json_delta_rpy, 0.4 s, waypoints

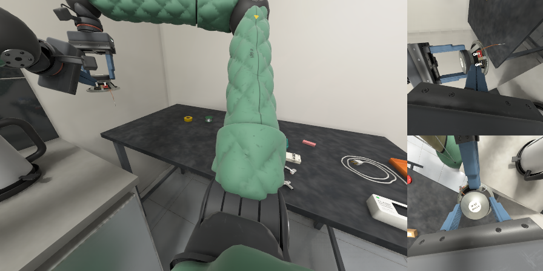R 598 -438 335, -13 21 -97, 84 54 1, 63. L 578 -391 323, 42 -80 -42, 6 49 -87, 0. Camera 92 -91 377, 31 -82 -48, -94 -35 1

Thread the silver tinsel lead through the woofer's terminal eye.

{"right": {"position": {"x": 0.1, "y": 0.0, "z": 1.2}, "grip": 0.48}, "left": {"position": {"x": -0.3, "y": 0.3, "z": -0.7}, "rotation": {"roll": 0.1, "pitch": 0.1, "yaw": 0.0}, "grip": 0.07}}
